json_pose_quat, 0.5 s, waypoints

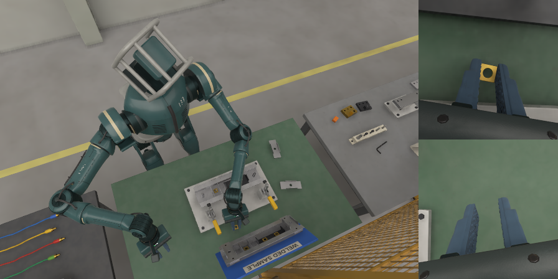R 529 -324 1016, 42 0 -91, 1 -100 1, 25. L 628 -8 856, 46 -18 -87, -38 -92 -1, 18. Base. Camera 655 -239 2067, -34 30 -89, 61 79 3
{"right": {"position": [0.529, -0.324, 1.016], "rotation": [0.003, 0.976, 0.005, 0.217], "gripper": 0.025}, "left": {"position": [0.628, -0.008, 0.856], "rotation": [0.045, 0.948, -0.189, 0.252], "gripper": 0.018}, "base": [0.000, 0.000, 0.000]}

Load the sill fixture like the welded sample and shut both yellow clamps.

{"right": {"position": [0.529, -0.324, 1.017]}, "left": {"position": [0.518, 0.109, 0.937], "rotation": [0.033, 0.957, -0.138, 0.252], "gripper": 0.000}}
